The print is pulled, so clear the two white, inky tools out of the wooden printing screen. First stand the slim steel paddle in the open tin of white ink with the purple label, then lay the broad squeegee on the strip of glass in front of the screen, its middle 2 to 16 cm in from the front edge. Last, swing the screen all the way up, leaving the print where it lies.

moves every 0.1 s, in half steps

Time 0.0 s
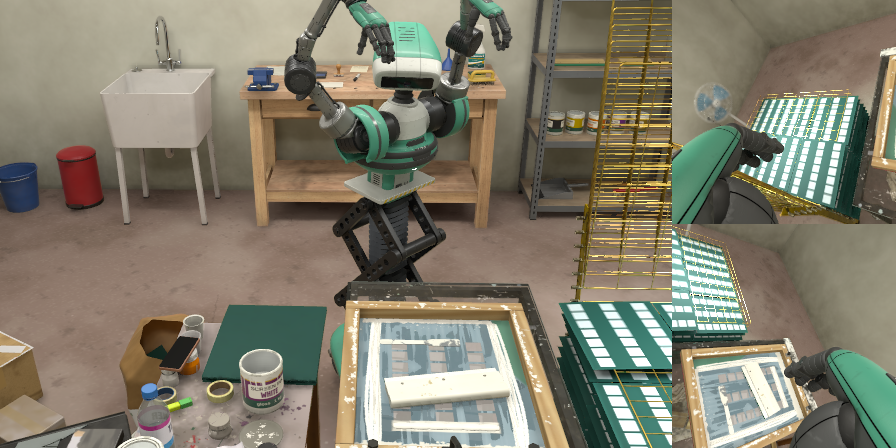C526 R522611722500600501567501426096t515488623i521606624m504606625r487607622l472604602e470633765 L600611755500600500434500575096t515512623i521394624m504394625r487393622l472396602e601624830

hold
R502504492500504500500
R507520462502516498500
R517548414506534496500
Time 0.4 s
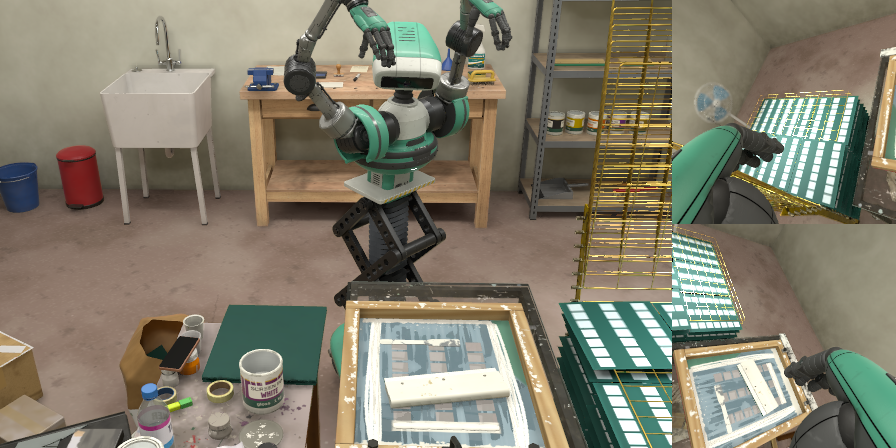C526 R523614717501600502560501420096t515488623i521606624m504606625r487607622l472604602e470634764 L600611755500600500434500575096t515512623i521394624m504394625r487393622l472396602e601624830

R524588362506552496500
R527632322504564496500
R523674304498568496500
R517710312494564498500
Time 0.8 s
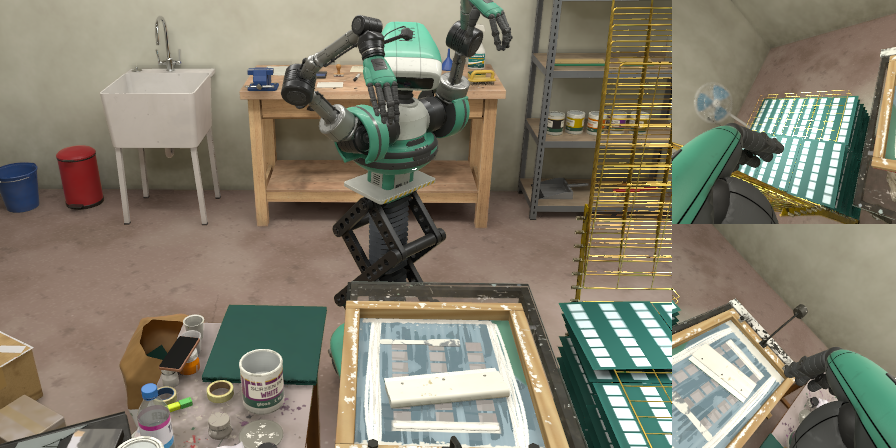C526 R529645680504600503518502402096t515488623i521606624m504606625r487607622l472604602e469639755 L600611755500600500434500575096t515512623i521394624m504394625r487393622l472396602e601624830

R516734344492552498500
R520740388490536496500
R523724434492520494500
R524688472496510492500e492538470
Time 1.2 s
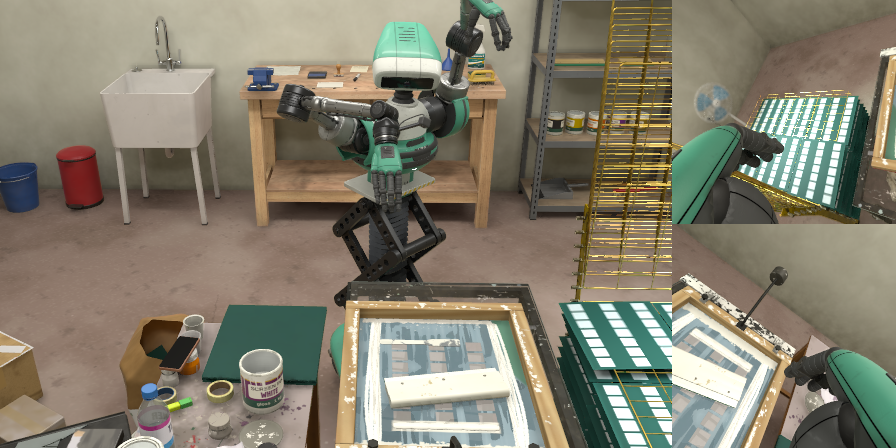C526 R533694659507600498495498400096t515488623i521606624m504606625r487607622l472604602e467650744 L600611755500600500434500575096t515512623i521394624m504394625r487393622l472396602e601624830

R520638496500504492500e494526482
R514580504500500494500e496516490
R506530504
hold
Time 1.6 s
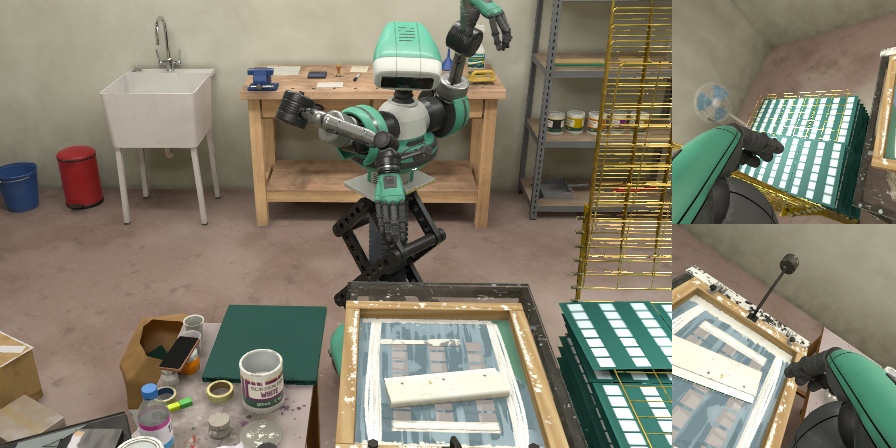C526 R535709659510599497494498400096t515488623i521606624m504606625r487607622l472604602e466653741 L600611755500600500434500575096t515512623i521394624m504394625r487393622l472396602e601624830

hold
hold
R500500500
R500506500e500508500 L502506500e508510492
R502518500e500520498 L502518498e516524486
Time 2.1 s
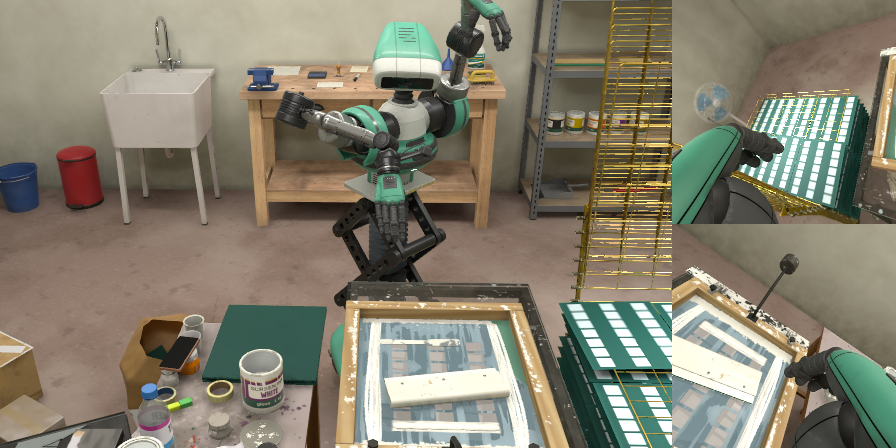C526 R535710659510599497494498400096t515488623i521606624m504606625r487607622l472604602e466654741 L600612755501600500434501575096t515512623i521394624m504394625r487393622l472396602e601624830

R502532500e500534496 L504532496e520540482
R502540498e500544498 L504542496502500502500e520550480
R500550498e500550496 L504550498e526552484
R500556498502500500500e500552496 L502556498e532548496
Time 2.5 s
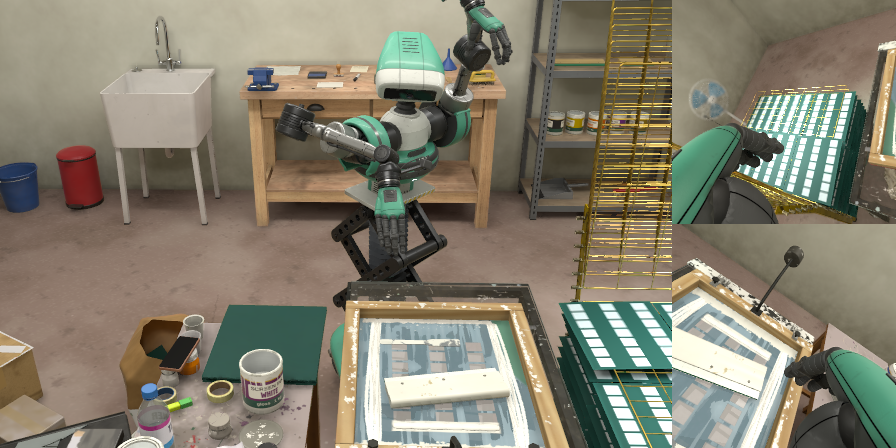C526 R536720659510599498494498400096t515488623i521606624m504606625r487607622l472604602e466663740 L601622754500600500434499575096t515512623i521394624m504394625r487393622l472396602e607634826

R500550500e500548496 L500550500e522542500
R500542500e500544498 L500542502e510540500
R500540502e502544500 L500540502e504540498
R500542502e502546500 L500542500e504542498
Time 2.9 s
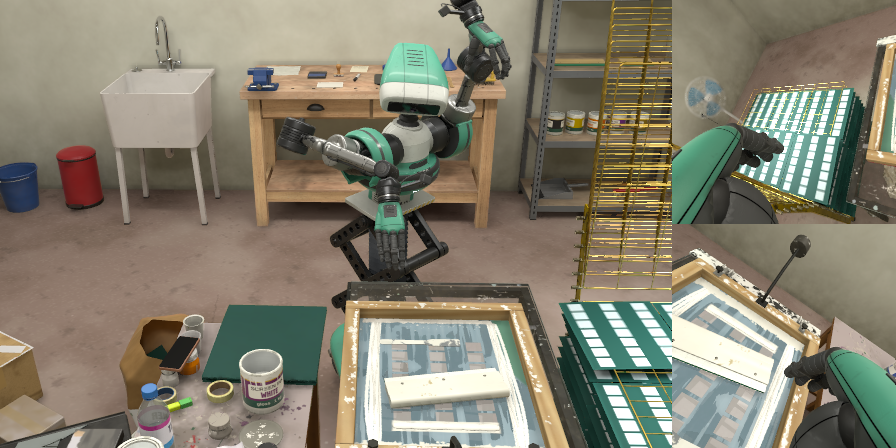C526 R536730659510599498494499400096t515488623i521606624m504606625r487607622l472604602e466673740 L601632754500600500434500575096t515512623i521394624m504394625r487393622l472396602e611643826

R500540500e502546500 L500540500e500542496
R500540498e502546500 L502542498e502542494
R500542500e502546500 L510552490502500502500e508548488
R500546500e502546500 L522566478504500504500e520554480
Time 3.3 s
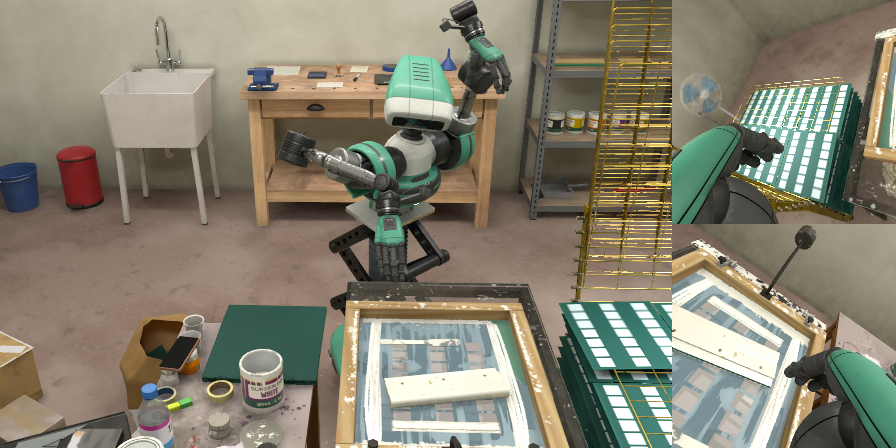C526 R536739659510599498495499400096t515488623i521606624m504606625r487607622l472604602e466683740 L602643752499600502434498575096t515512623i521394624m504394625r487393622l472396602e612653825

R500544500e504546502 L526570472506500506500e522558474
R500540500e504544502 L528568470506500506500e520558472
R500538500e504544504 L524566472506500504500e518556472
R498538502e504544502 L524568474506500504500e522556474
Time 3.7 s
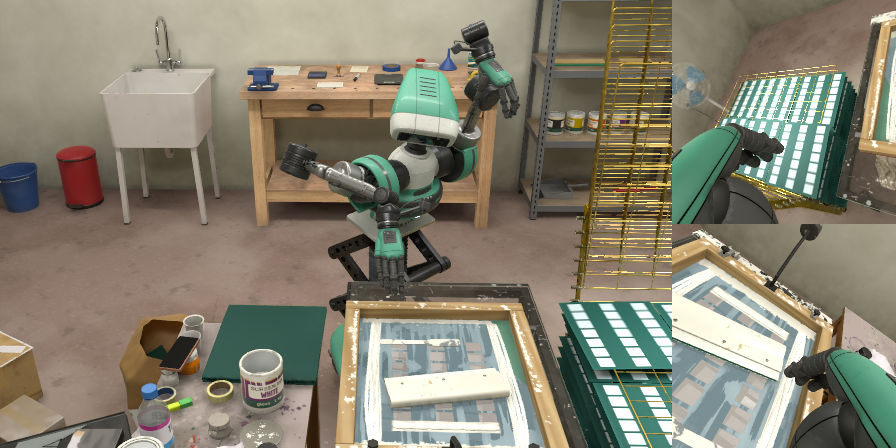C526 R536749659510599498495499400096t515488623i521606624m504606625r487607622l472604602e467693741 L608658746495600506434492575096t515512623i521394624m504394625r487393622l472396602e617665819

R498538502e504544504 L524568474506500504500e522558474
R498538502e504544506 L528572470506500506500e524560474
R500536502e504544506 L526574470506500506500e524560472
R500530502e504544508 L524564474504500504500e516558472
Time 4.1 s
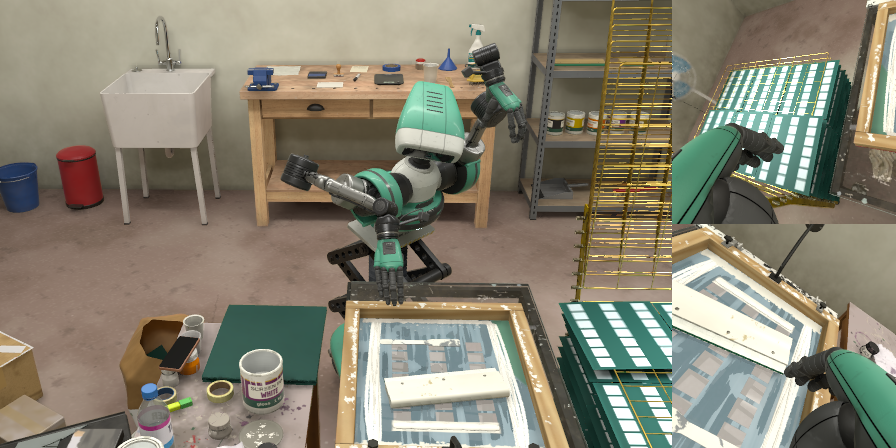C526 R536757659510599498495499400096t515488623i521606624m504606625r487607622l472604602e468702742 L614673740491599511434486574096t515512623i521394624m504394625r487393622l472396602e622678813

R498518502498502500500e504540510 L516544482504500504500e500552474
Re500524508 L506522492e494530484
R496496502
hold
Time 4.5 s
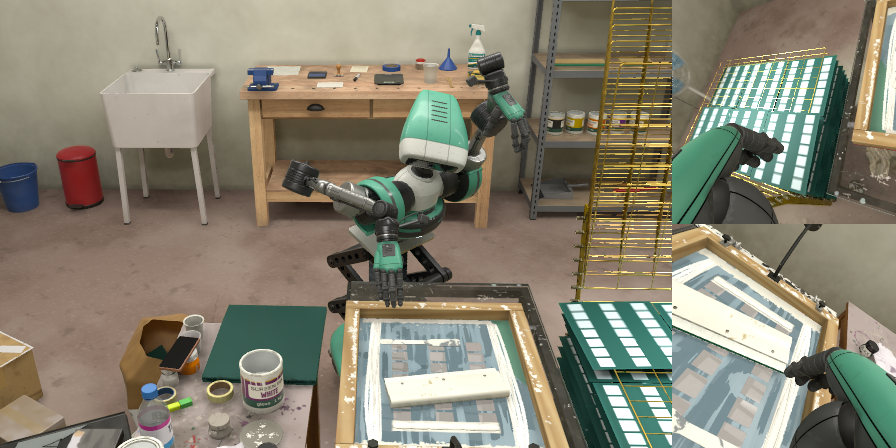C526 R535757659510599497494498400096t515488623i521606624m504606625r487607622l472604602e468708744 L615677738490599512435484574096t515512623i521394624m504394625r487393622l472396602e621685809

hold
L504504498
hold
E493490
